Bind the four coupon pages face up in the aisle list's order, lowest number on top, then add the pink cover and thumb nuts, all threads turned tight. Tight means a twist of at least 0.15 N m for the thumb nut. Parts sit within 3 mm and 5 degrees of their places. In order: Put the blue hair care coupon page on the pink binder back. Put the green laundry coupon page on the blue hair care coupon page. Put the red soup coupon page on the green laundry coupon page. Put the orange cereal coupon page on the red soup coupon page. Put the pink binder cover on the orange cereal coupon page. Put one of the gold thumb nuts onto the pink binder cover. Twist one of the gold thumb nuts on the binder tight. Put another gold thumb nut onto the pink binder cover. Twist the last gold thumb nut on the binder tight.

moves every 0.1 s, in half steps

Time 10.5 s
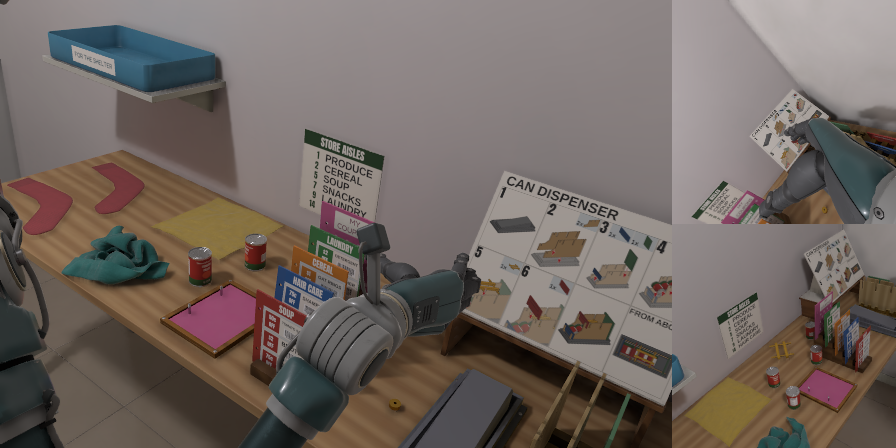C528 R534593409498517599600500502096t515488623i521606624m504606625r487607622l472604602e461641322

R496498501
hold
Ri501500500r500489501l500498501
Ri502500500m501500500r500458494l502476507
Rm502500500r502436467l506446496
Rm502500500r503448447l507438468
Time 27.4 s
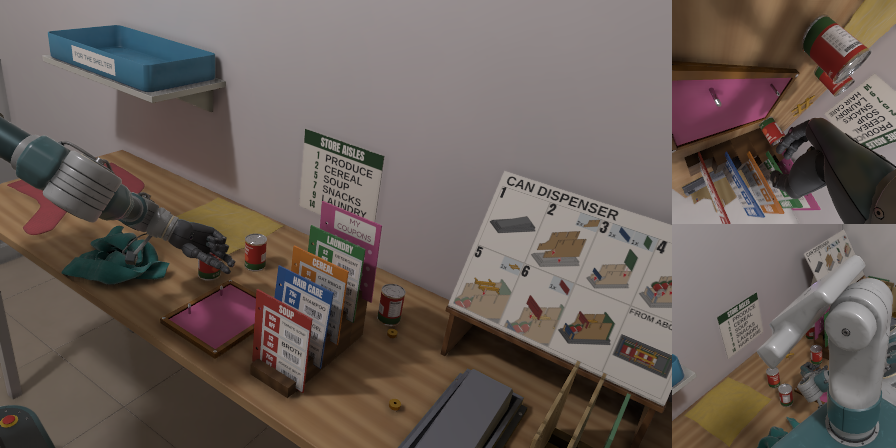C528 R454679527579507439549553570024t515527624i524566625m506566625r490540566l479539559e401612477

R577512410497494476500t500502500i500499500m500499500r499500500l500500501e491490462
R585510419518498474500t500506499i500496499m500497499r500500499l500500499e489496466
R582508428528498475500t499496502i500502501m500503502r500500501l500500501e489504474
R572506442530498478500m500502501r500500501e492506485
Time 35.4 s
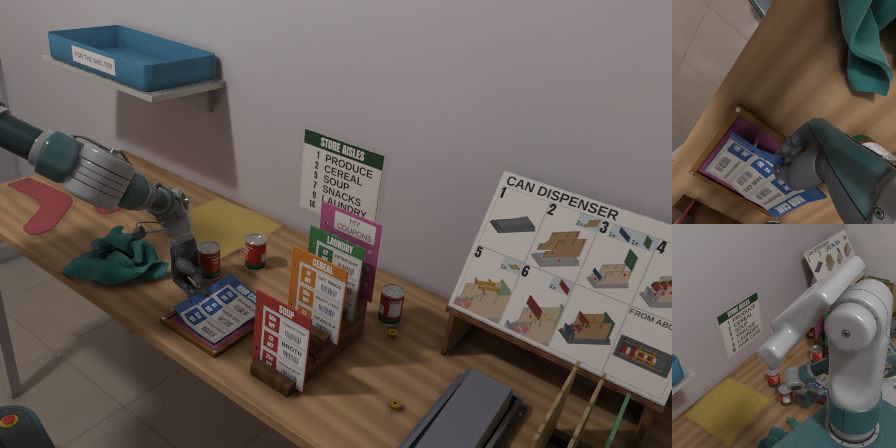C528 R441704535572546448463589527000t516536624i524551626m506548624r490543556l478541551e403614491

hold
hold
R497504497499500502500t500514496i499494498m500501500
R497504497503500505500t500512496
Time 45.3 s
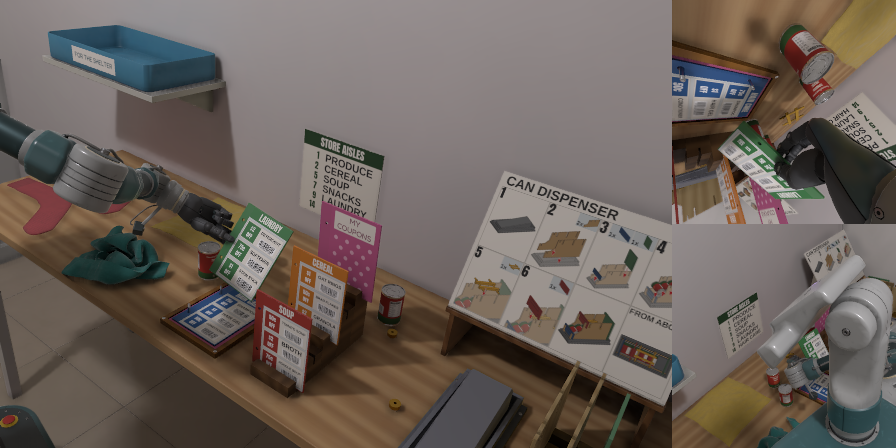C528 R454671542583513446531570564000t515540624i523555625m505552625r490542556l478542551e403610481

R457548475451488554500
R458548473448490555500
R459546475449490554500
R462544480454490549500
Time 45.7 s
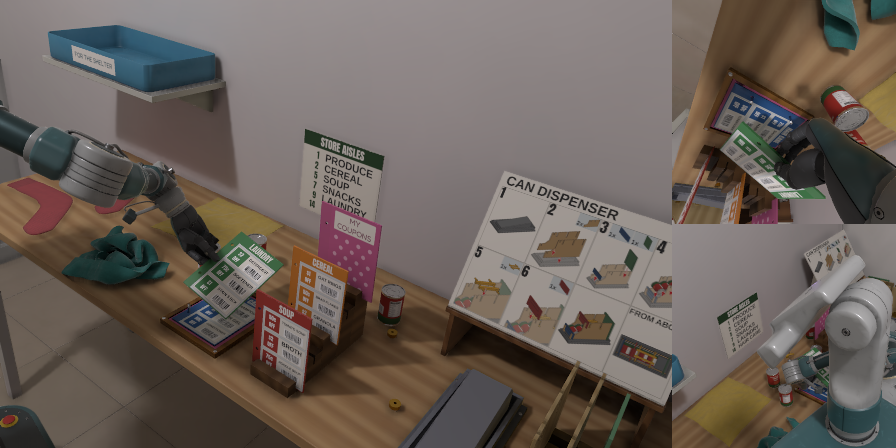C528 R446682537580525446493594534000t515540624i523555625m505552625r490542556l478542551e404609485

R466538482460492542500
R475526486472494531500
R484516491482496520500t501520491r500501500
R491506495491500510500
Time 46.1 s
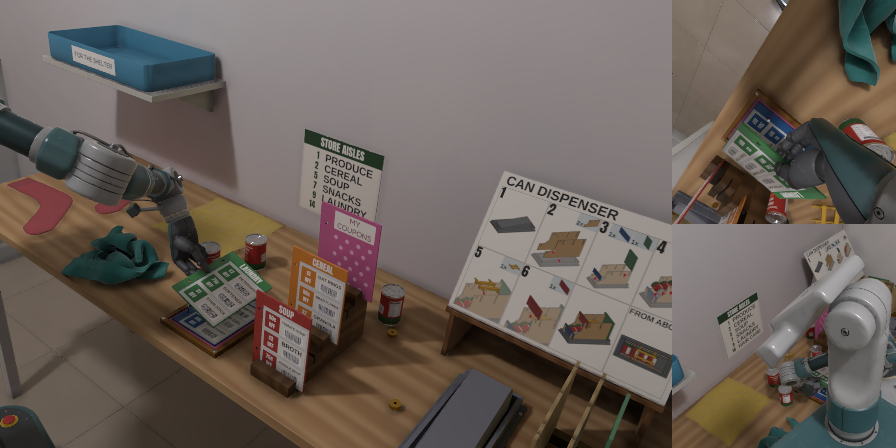C528 R441687534577531444473595515000t515540624i523555625m505552625r490542556l478542551e404611490

hold
hold
hold
hold
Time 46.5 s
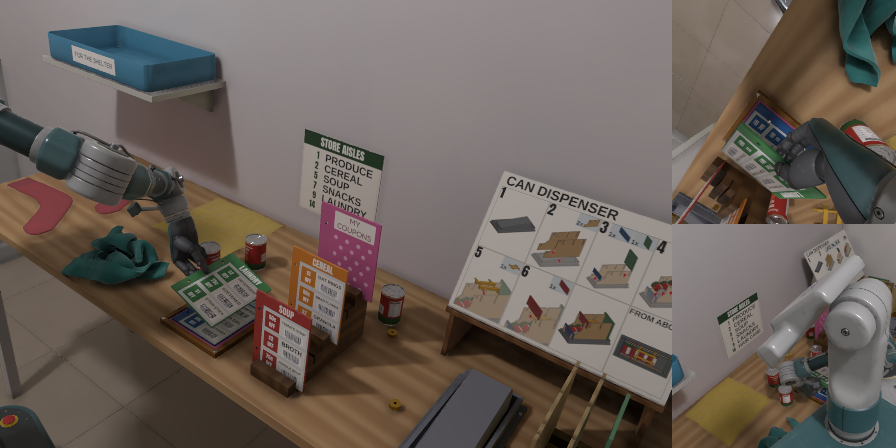C528 R441687534576531443472595515000t515540623i523555625m505552625r490543556l478542551e404611490

hold
R498498501
hold
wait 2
R498502499501498502500t500518493m501490495
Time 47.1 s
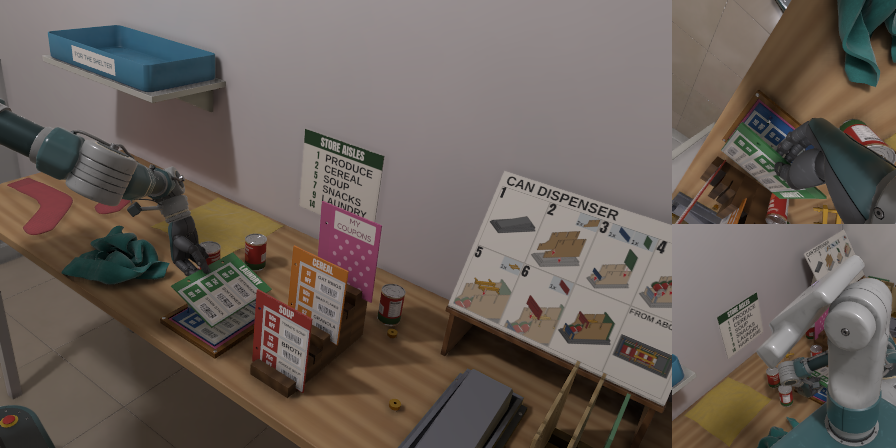C528 R441687534576532444472595515000t515540623i523554625m505552625r490543556l478542551e404611490

R498506499502498507500t500516494i498492497m501491495
R497514497504496514500t500515495m500492496
R497518497507494519500t500515495i499494498e501494490
R499524496510494524500t500515495m499493497e500494487
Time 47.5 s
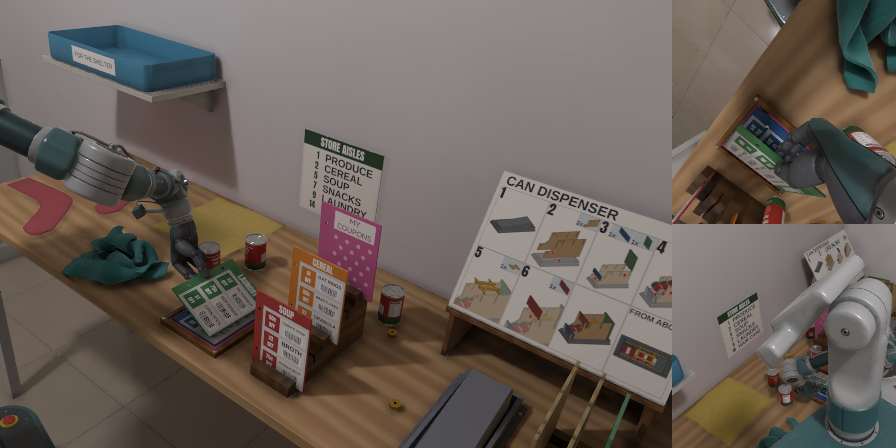C528 R441691534574542448461590517000t514539624i523554625m506552625r490543556l478542551e404610489

R499526498512494524500t500514495i499495498e499498489
R499526498510496522500
R499524498509496519500
R499520498508498515500
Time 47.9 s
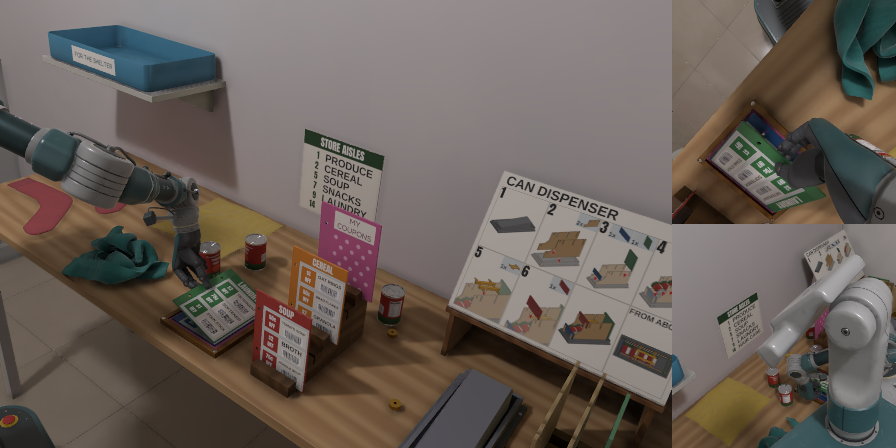C528 R442698534568557454447582522000t515540624i523555625m507553626r490543556l478542551e403610487

R498516499507500511500t500512495
R498512499507500506500i499493497
R496508499503500505500m499492495
R496502499501500502500
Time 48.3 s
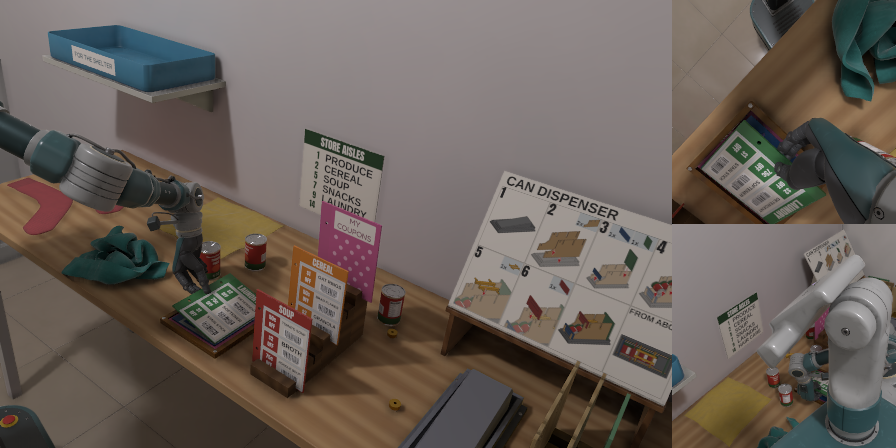C528 R441700534565562456443578525000t515540624i523555625m507553626r490543556l478542551e403611486

hold
hold
R498500499
R496504501500502500500
R496510501
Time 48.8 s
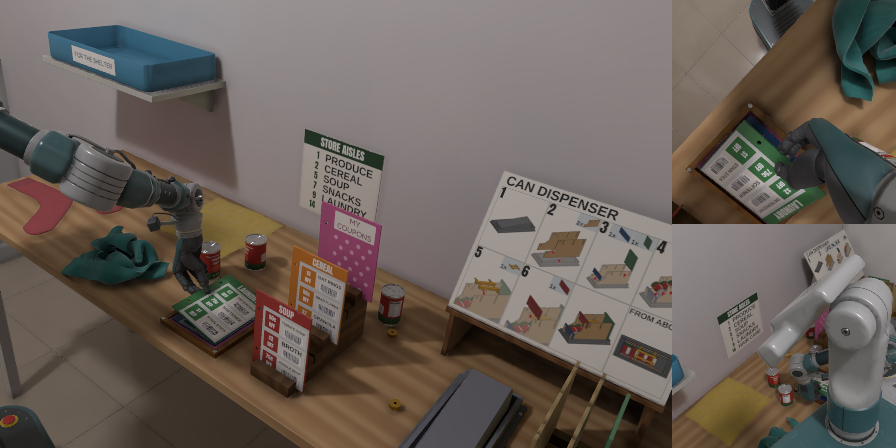C528 R441701534565562456443578525000t515540623i523555625m507553626r490543556l478542551e403611486

R496514501
R498512499
R498508499t501511496
hold
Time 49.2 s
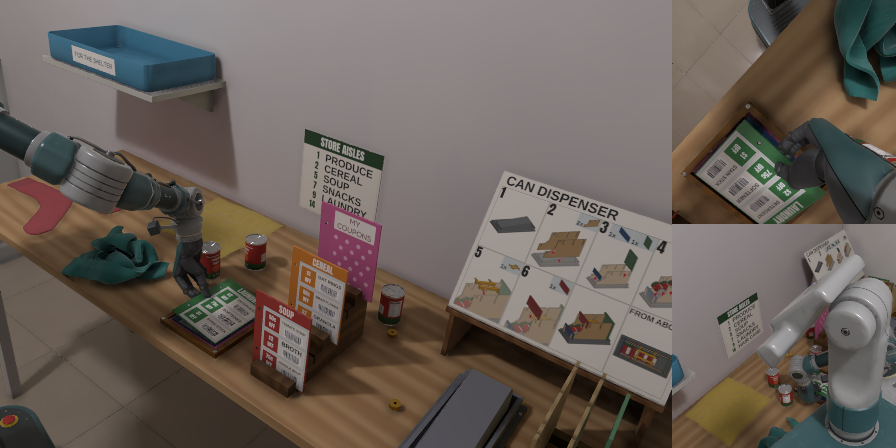C528 R441704534565562455443578526000t515540623i523556625m507553626r490543556l478542551e402613487

R496500501
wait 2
Rt500506499i499496499m499495498
R498498499t500501500i500501500m500501500
R500496500t500499500
R500494500501500502500t500498500i500501500m500502500
R495494503503500505500t500497500i500501500m500502500
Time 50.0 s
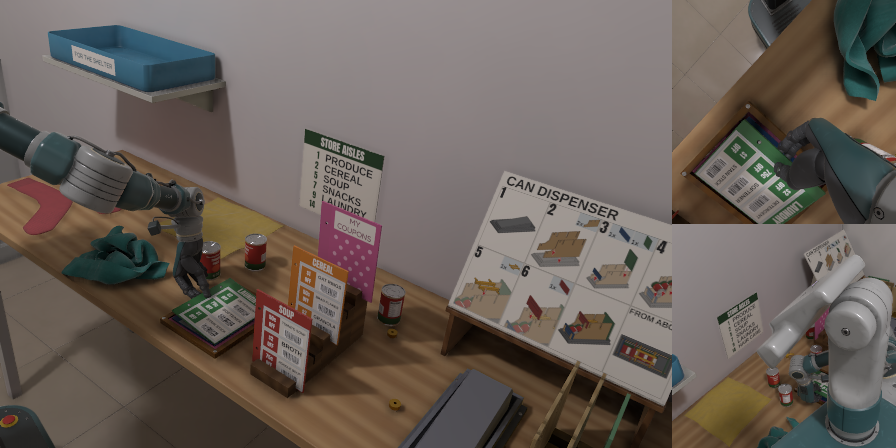C528 R442703534564562456443578526003t515539624i524558626m507555626r490543556l478542551e403613487

R490494505506500508500t500497500i500502500m500503500
R487496509509500511500t500495500i500504499m500503499
R485498510512500514500t500497499i500503499
R486500506515500519500t500499500
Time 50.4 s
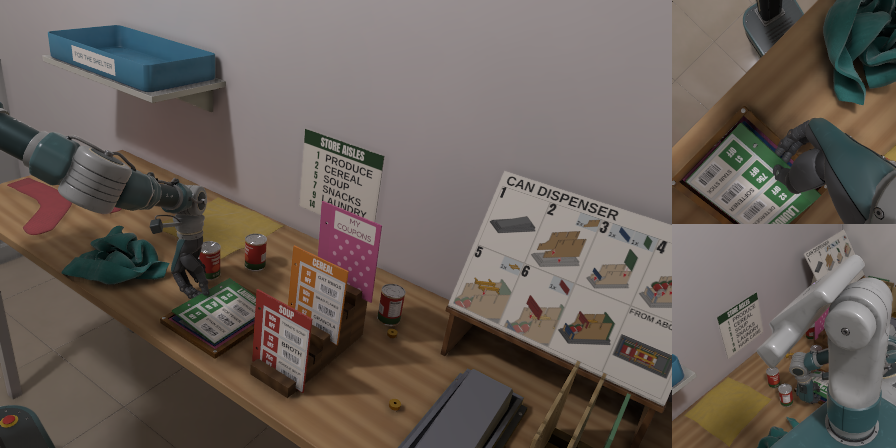C528 R439703536559570460436571530010t515534623i524561625m507558626r490543556l478542551e402612485

R489500501516500524500t500501500i500499500m500501500r500500501l500500501
R495502496516500524500t500500501m500503500r500499502
R499502496517500522500t500499501r500498506l501498505
R502502494512500516500
